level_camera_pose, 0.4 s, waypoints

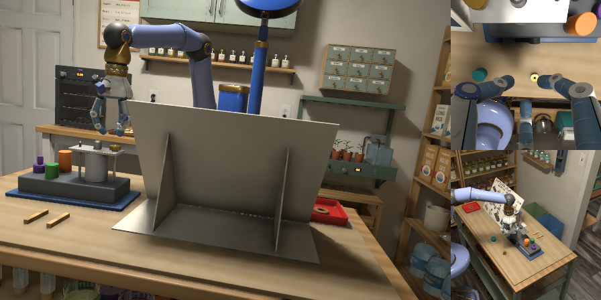R -299 141 878, 0 100 0, -82 0 58, 37, tips 0 -26 146, 23 13 146, -23 13 147. Base. Camera 313, 2 18 98, 99 -11 0
R425535469500600500418500558037t500500500i500500500m500500500 B500500500

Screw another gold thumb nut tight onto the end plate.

R421547480499600501403500474037m500499500
